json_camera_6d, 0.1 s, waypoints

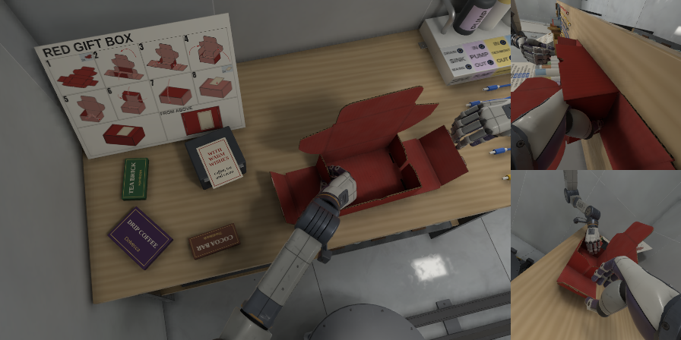R 502 -65 902, -33 42 85, -92 7 -39, 34, tips 15 23 124, 21 71 126, 4 71 125, -13 72 121, -28 74 109. L 181 33 961, -23 -34 91, -96 22 -16, 0, tips 14 -38 124, 17 -51 124, 7 -50 126, -12 -48 121, -28 -48 109. Base. Camera 921, 0 -37 -93
{"right": {"position": [0.502, -0.065, 0.902], "rotation": [0.219, 0.906, -0.363, -0.919, 0.067, -0.387], "gripper": 0.034, "thumb": [0.015, 0.023, 0.124], "index": [0.021, 0.071, 0.126], "middle": [0.004, 0.071, 0.125], "ring": [-0.013, 0.072, 0.121], "little": [-0.028, 0.074, 0.109]}, "left": {"position": [0.181, 0.033, 0.961], "rotation": [0.145, 0.917, 0.372, -0.963, 0.217, -0.158], "gripper": 0.000, "thumb": [0.014, -0.038, 0.124], "index": [0.017, -0.051, 0.124], "middle": [0.007, -0.050, 0.126], "ring": [-0.012, -0.048, 0.121], "little": [-0.028, -0.048, 0.109]}, "base": [0.000, 0.000, 0.000]}

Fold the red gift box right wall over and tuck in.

{"right": {"position": [0.509, -0.067, 0.915], "rotation": [0.256, 0.898, -0.359, -0.914, 0.104, -0.391], "gripper": 0.034, "thumb": [0.015, 0.022, 0.124], "index": [0.021, 0.072, 0.126], "middle": [0.004, 0.071, 0.124], "ring": [-0.013, 0.072, 0.121], "little": [-0.028, 0.074, 0.109]}, "left": {"position": [0.177, 0.041, 0.977], "rotation": [0.129, 0.904, 0.408, -0.964, 0.211, -0.161], "gripper": 0.000, "thumb": [0.020, -0.072, 0.107], "index": [0.020, -0.035, 0.117], "middle": [0.005, -0.040, 0.120], "ring": [-0.011, -0.046, 0.119], "little": [-0.027, -0.048, 0.109]}, "base": [0.000, 0.000, -0.001]}
